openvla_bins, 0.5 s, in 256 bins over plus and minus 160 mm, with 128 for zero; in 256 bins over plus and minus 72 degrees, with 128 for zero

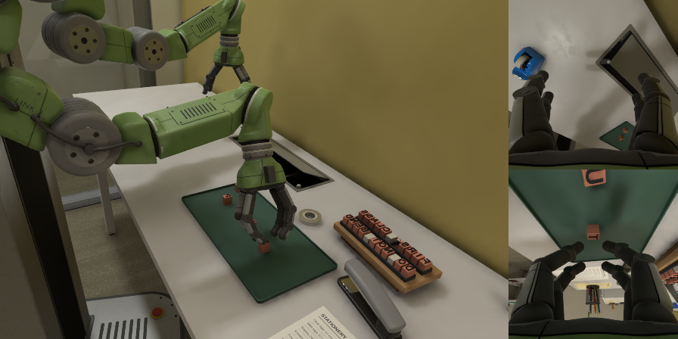R 28 126 700, 13 99 5, 91 -14 38, 26, tips 18 -21 147, 18 21 147, -18 21 147, -18 -21 147. L -87 -255 1171, -6 88 48, 95 20 -24, 126, tips 18 74 147, 18 -74 147, -18 -74 147, -18 74 147. Base. Camera 504, 6 -88 -48

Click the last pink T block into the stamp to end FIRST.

127 144 137 129 129 129 36 128 132 128 128 124 128 128 123 128 128 133 128 128 128 128 128 128 128 255 128 128 128 128 128 128 128 128 128 128 128 128 128 128 128
